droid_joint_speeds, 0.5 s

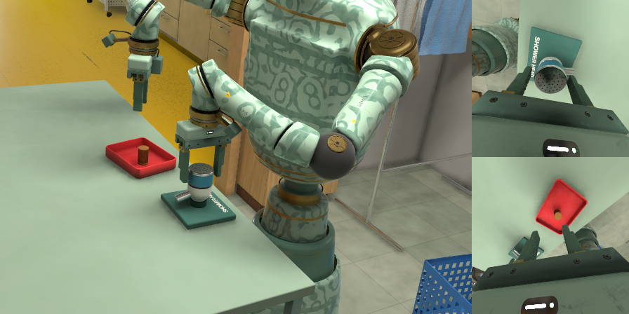R joints 115 40 -107 112 -108 95 -95, 441 -165 175, 1 0 -100, -71 -71 -1, 46. L joints 67 19 -64 103 120 -143 -153, 439 69 92, 0 1 -100, 98 -19 -1, 71. Torso joints 338. Camera 1251 981 722, -64 -64 -43, -74 67 11

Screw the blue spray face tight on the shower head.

[0.00, 0.00, 0.00, 0.00, 0.00, 0.00, 0.00, 0.59, 0.16, 0.08, -0.19, 0.01, -0.07, 0.32, 1.24, 0.36, 0.000]
